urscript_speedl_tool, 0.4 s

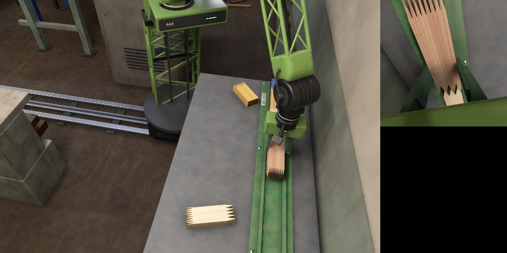R 271 744 569, -1 100 0, -98 -1 22, 47. Base. Camera 793, -1 74 67, 100 1 0

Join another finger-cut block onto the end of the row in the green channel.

speedl(in_tool([-0.002, 0.000, 0.005, 0.02, -0.01, -0.02]), a=5)
rq_move(174)
set_base([0.000, 0.000, 0.000])
